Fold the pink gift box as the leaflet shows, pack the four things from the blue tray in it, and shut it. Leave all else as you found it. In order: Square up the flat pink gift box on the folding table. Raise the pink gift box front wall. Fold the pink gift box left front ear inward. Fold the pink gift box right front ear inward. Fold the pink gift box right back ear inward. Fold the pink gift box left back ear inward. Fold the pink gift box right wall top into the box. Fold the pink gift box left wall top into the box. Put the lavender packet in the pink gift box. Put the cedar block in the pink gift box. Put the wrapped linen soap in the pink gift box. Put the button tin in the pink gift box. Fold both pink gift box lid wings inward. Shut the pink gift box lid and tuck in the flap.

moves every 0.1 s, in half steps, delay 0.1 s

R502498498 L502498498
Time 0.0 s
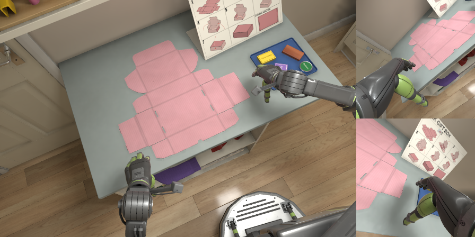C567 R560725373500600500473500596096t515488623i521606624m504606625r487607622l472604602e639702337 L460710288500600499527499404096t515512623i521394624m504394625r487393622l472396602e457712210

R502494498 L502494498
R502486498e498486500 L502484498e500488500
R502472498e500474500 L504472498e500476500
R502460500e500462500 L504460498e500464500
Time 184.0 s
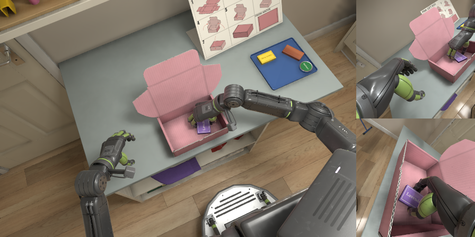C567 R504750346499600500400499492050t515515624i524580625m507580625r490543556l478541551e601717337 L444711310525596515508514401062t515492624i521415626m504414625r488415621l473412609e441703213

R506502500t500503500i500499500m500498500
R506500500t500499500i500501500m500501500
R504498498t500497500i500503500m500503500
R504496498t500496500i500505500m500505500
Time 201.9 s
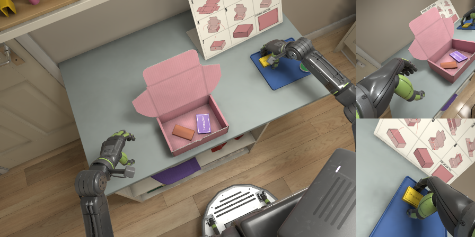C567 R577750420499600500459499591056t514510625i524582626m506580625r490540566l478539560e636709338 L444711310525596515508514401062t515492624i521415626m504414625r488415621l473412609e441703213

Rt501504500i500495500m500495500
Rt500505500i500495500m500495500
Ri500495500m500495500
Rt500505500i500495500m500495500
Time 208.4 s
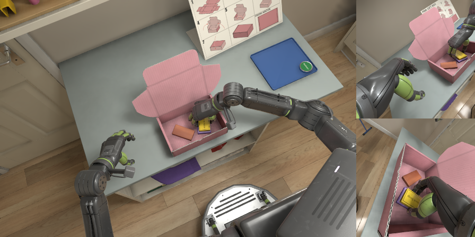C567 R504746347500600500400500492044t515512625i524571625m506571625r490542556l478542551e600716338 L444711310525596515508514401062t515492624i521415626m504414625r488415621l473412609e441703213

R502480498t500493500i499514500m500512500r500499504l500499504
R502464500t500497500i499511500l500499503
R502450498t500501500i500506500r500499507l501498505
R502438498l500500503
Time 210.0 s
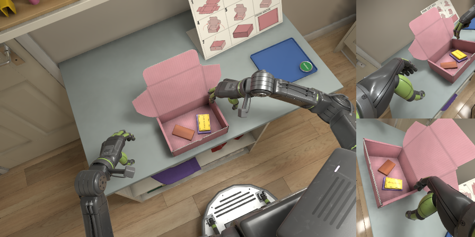C567 R526728359499600500413500550070t515504625i524589626m506590625r490540566l479539559e617712341 L444711310525596515508514401062t515492624i521415626m504414625r488415621l473412609e441703213

R555504529500538498500
R553504527500536498500
R551504526500536500500
R553504529502538500500
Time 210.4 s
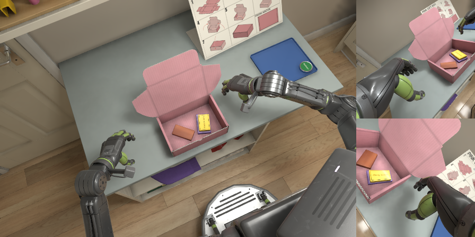C567 R537729366500600500430500572070t515504625i524589626m506590625r490540566l479539559e625712340 L444711310525596515508514401062t515492624i521415626m504414625r488415621l473412609e441703213

R553504527502538500500
R553502527500538500500
R553504527500538500500
R553504527500538498500
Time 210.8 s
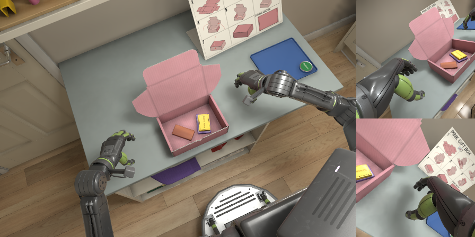C567 R548730372499600500454500589070t515504625i524589626m506590625r490540566l479539559e630713338 L444711310525596515508514401062t515492624i521415626m504414625r488415621l473412609e441703213

R553504527500538498500
R553504529500538500500
R553504527500536500500
R553502527500536500500
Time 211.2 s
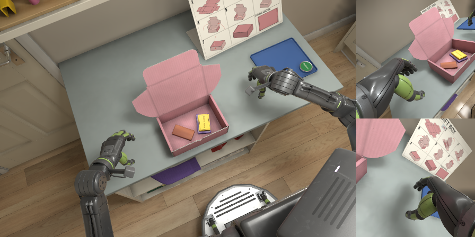C567 R559731378499600500481500598070t515504625i524589626m506590625r490540566l479539559e634713336 L444711310525596515508514401062t515492624i521415626m504414625r488415621l473412609e441703213

R553504527500538498500
R553504527502538498500
R553504527502538500500e512494499
R553504527500538500500
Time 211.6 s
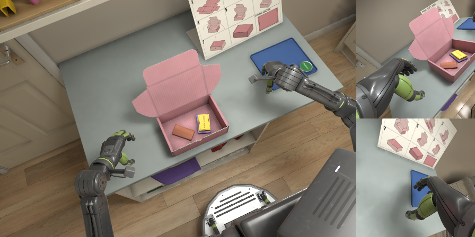C567 R570733385500600500509500600070t515504625i524589626m506590625r490540566l479539559e636713335 L444711310525596515508514401062t515492624i521415626m504414625r488415621l473412609e441703213

R553504529500538500500
R553504527500538500500
R553502527500538500500
R553504527500538498500
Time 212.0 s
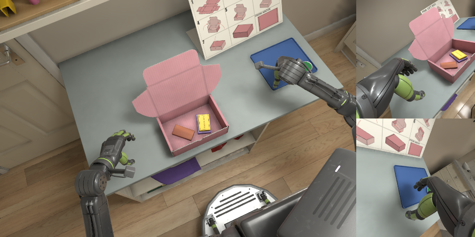C567 R581734391499600500537500593070t515504625i524589626m506590625r490540566l479539559e637713335 L444711310525596515508514401062t515492624i521415626m504414625r488415621l473412609e441703213

R551504526500536498500
R551504526502536500500
R553504527502538500500
R553504527500538500500
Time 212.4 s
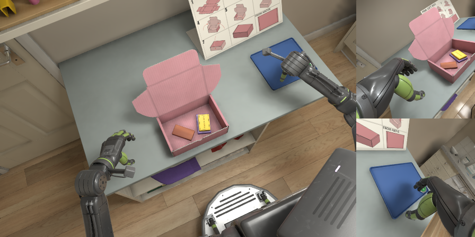C567 R592735397500600500562500579070t515504625i524589626m506590625r490540566l479539559e637712335 L444711310525596515508514401062t515492624i521415626m504414625r488415621l473412609e441703213

R551502526500538500500
R551502526500538500500e496490510
R549504524500536498500e499484512
R531502513502522498500e502488508
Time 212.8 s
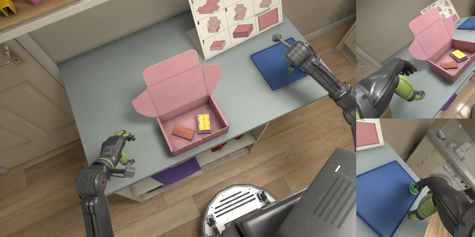C567 R603736403500600499581500559070t515504625i524589626m506590625r490540566l479539559e636710337 L444711310525596515508514401062t515492624i521415626m504414625r488415621l473412609e441703213

R512498505
R502498498500500500500
hold
R504498500500502500500
R522500511500516500500e502486508
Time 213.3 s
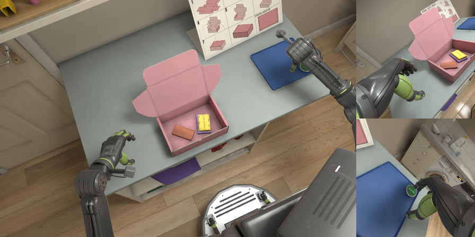C567 R604736404500600500583500556070t515504625i524589626m506590625r490540566l479539559e636710338 L444711310525596515508514401062t515492624i521415626m504414625r488415621l473412609e441703213

R537502520500528500500e503476512
R531500515500520500500e502482510
Re502494502
hold
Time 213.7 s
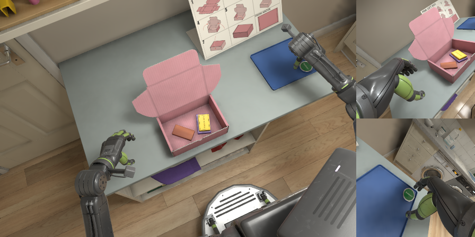C567 R610737407500600500590500544070t515504625i524589626m506590625r490540566l479539559e637706340 L444711310524596515508514401062t515492624i521415626m504414625r488415621l473412609e441703213

R500498498502500500500
hold
R504502500
R516522507
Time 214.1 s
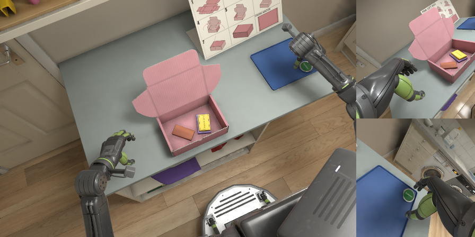C567 R610737407500600500590500544070t515504625i524589626m506590625r490540566l479539559e637706340 L444711310525596515508514401062t515492624i521415626m504414625r488415621l473412609e441703213

R527542515
R523546513
R512536505
R498520498
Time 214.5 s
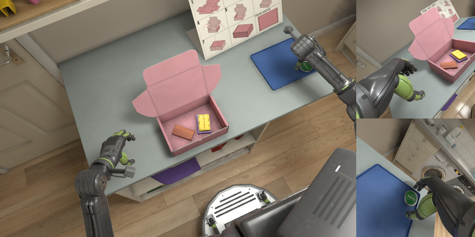C567 R614745410500600500590500544070t515504625i524589626m506590625r490540566l479539559e638709338 L444711310525596515508514401062t515492624i521415626m504414625r488415621l473412609e441703213

R490506494
R486500491
R488498491
R488498491
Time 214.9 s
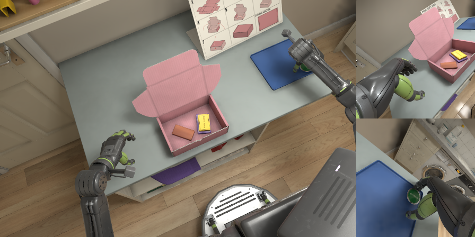C567 R612747409500600500590500544070t515504625i524589626m506590625r490540566l479539559e637710338 L444711310525596515508514401062t515492624i521415626m504414625r488415621l473412609e441703213

R488500493
R488500493
R490500494
R498504496
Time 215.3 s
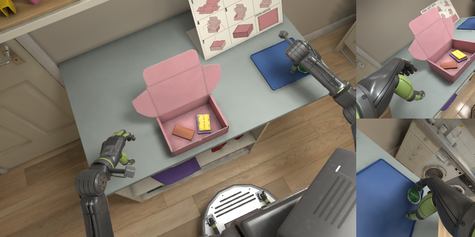C567 R609747408500600500590500544071t515504625i524590626m506590625r490540566l479539559e635710338 L444711310525596515508514401062t515492624i521415626m504414625r488415621l473412609e441703213

R506508500
R508514500
R506516500
R502508500
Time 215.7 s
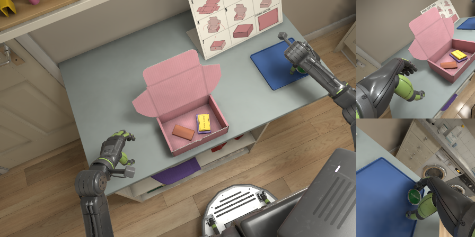C567 R609750408500600500590500544071t515504625i524590626m506590625r490540566l479539559e636711337 L444711310525596515508514401062t515492624i521415626m504414625r488415621l473412609e441703213

hold
Rm500499500
Rt501506500i500497500m500497500r500500499l500500499
Rt501511500i500495500m500494500r500500497l500500497
Rt501514500i500494500m500493500l501500497
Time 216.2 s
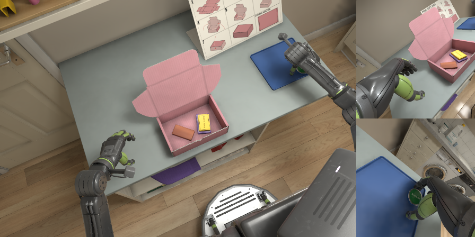C567 R609750408500600500590500544068t515505625i524588626m506589625r490540566l479539559e635711337 L444711310525596515508514401062t515492624i521415626m504414625r488415621l473412609e441703213

Rt501513500i500494500m500493500r500500497
Rt501512499i500493500m500493499r500500497l501501498
Rt501511498i500493499m500493499r500500497l500500498
Rt501511498i499493499m500492499r500500497l500500498
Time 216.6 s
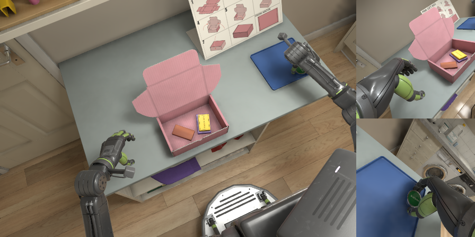C567 R609750408500600500590500544049t515516624i524580625m506580625r490540561l479540555e635711337 L444711310525596515508514401062t515492624i521415626m504414625r488415621l473412609e441703213

Rt500512498i499493499r500500497l500500498
R504498498m500493499l500501498
R504494498r500501498l500501498
R502484498t500513499
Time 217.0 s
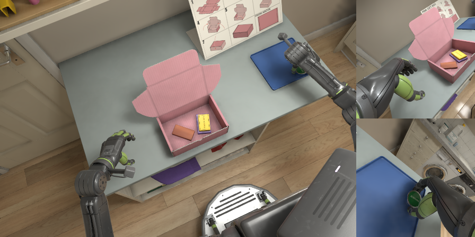C567 R609750408500600500590500544048t515516624i523579625m506579625r491540558l479540552e636711337 L444711310525596515508514401062t515492624i521415626m504414625r488415621l473412609e441703213

R500472500
R502450498r499501499l500501499
R502434498e503472516
R502452498
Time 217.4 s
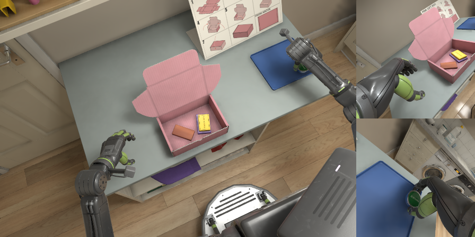C567 R609740408500600500590500544048t515516624i523579625m506579625r490541557l478541551e636708339 L444711310525596515508514401062t515492624i521415626m504414625r488415621l473412609e441703213

R500482498t501513498r500501499l500501500
R500498498
hold
R496496496500498500500
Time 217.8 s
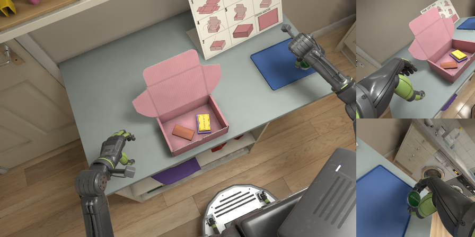C567 R609738408500600500590500544048t515516624i523579625m506579625r490542556l478542551e636707339 L444711310525596515508514401062t515492624i521415626m504414625r488415621l473412609e441703213

R473492479500484500500
R448488460500470500500e510504494
R438486451500464500500e516496497
R436486449500462500500e514490501
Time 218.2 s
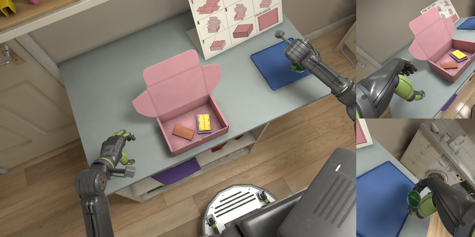C567 R600736401500600501580499560048t515516624i523579625m506579625r490542556l478542551e638707339 L444711310525596515508514401062t515492624i521415626m504414625r488415621l473412609e441703213

R434486449498462502500e506492500
R436486451498462502500e498496502
R436486451500462500500e494500504
R436486451500462500500e490502506
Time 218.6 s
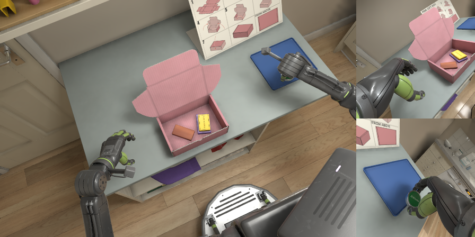C567 R586734390500600501560499580048t515516624i523579625m506579625r490542556l478542551e639706339 L444711310525596515508514401062t515492624i521415626m504414625r488415621l473412609e441703213

R436486449498462502500e484504505
R436486449498464502500e480504505
R436486451500464500500
R436486451500462500500
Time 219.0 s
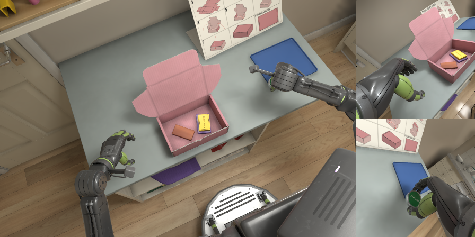C567 R572731379500600500536500593048t515516624i523579625m506579625r490542556l478542551e635707340 L444711310525596515508514401062t515492624i521415626m504414625r488415621l473412609e441703213

R434486451500462502500
R436486451500462502500
R436486451498462500500
R436488451498462500500e463498512
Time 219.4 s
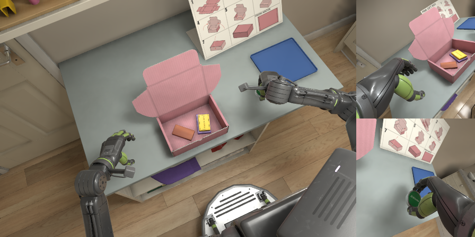C567 R557728368500600500507500600048t515516624i523579625m506579625r490542556l478542551e628708342 L444711310525596515508514401062t515492624i521415626m504414625r488415621l473412609e441703213

R434488455500462500500e461496512
R432490457500462502500e458498508
R430490461500464502500
R430494463498464500500
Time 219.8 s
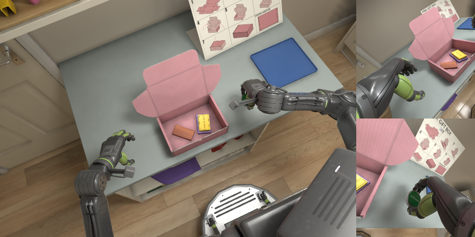C567 R542726359500600500479500598048t515516624i523579625m506579625r490542556l478542551e618708344 L444711310525596515508514401062t515492624i521415626m504414625r488415621l473412609e441703213

R429494467498462500500
R427496469500462502500
R425496470500462502500
R425498472500462502500
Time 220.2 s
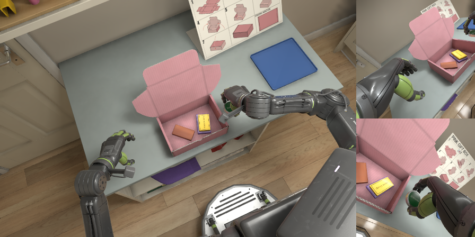C567 R526726352501600500452500588048t515516624i523579625m506579625r490542556l478542551e608707345 L444711310525596515508514401062t515492624i521415626m504414625r488415621l473412609e441703213

R423498472500462502500e454490504
R423498472500462502500
R425496474500462502500
R425498472500464502500
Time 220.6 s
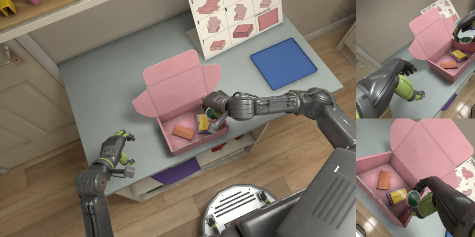C567 R509726346500600500429500571048t515516624i523579625m506579625r490542556l478542551e597705345 L444711310525596515508514401062t515492624i521415626m504414625r488415621l473412609e441703213

R425498472500464502500
R425498472500462502500
R423500472500462502500
R427508475500464500500
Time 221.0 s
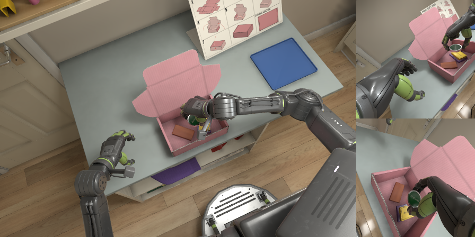C567 R492726340500600500412500548048t515516624i523579625m506579625r490542556l478542551e585703343 L444711310525596515508514401062t515492624i521415626m504414625r488415621l473412609e441703213

R447534481500474500500
R471564489500484502500
R490580494500492502500e505532484
R500576498e509528486
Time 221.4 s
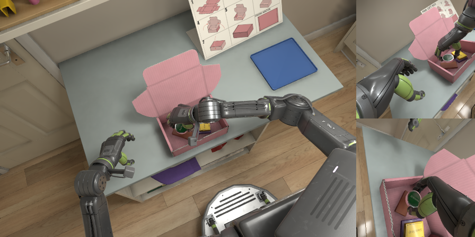C567 R483738337501600500406501535048t515516624i523579625m506579625r490542556l478542551e581706339 L444711310525596515508514401062t515492624i521415626m504414625r488415621l473412609e441703213

R504556500
R504534498
R502514498
hold
